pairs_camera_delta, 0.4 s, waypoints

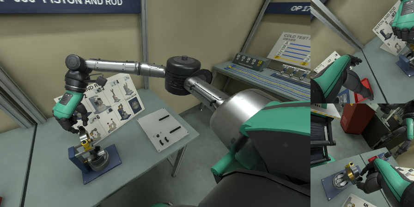R -279 87 424, -1 76 65, -41 59 -70, 10, tips 15 29 125, 16 64 125, 6 44 74, -10 40 66, -22 40 59. L -441 140 238, -2 76 65, 54 55 -63, 96, tips 15 12 123, 21 -106 124, 4 -106 125, -13 -107 122, -28 -104 102. Base. Camera 582, 2 -76 -65

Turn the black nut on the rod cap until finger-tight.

R: position x=-1 y=+1 z=+0 rotation rx=+0.1 ry=-12.8 rz=-11.0 grip=-1 thumb thumb_x=+0 thumb_y=+0 thumb_z=+0 index index_x=+0 index_y=+0 index_z=+0 middle middle_x=+0 middle_y=+0 middle_z=+0 ring ring_x=+0 ring_y=+0 ring_z=+0 little little_x=+1 little_y=-1 little_z=+1 | L: position x=+0 y=+0 z=+0 rotation rx=+0.0 ry=+0.0 rz=+0.0
